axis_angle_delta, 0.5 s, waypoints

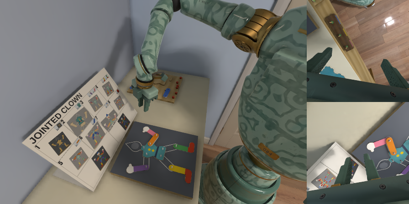R 380 -408 131, 6 -4 -100, -15 99 -5, 27. L 412 119 177, 0 0 -100, 0 100 0, 110. Base. Camera 596 7 603, -39 -61 -69, -85 53 1

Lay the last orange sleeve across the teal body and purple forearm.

right position: -3.1 -9.2 1.5; rotation: -0.08 -0.13 -0.99 18.3
left position: 0.0 0.0 0.0
base: 0.0 0.0 0.0
